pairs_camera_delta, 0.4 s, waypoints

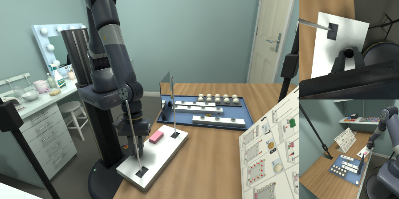R -47 194 565, 8 98 17, -98 5 19, 23. Base. Camera 454, -12 -90 -43

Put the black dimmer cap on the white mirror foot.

position x=+1 y=+3 z=+2 rotation rx=+0.3 ry=-0.2 rz=+0.1 grip=-23 | base forward=+0 left=+0 turn_left=+0.0
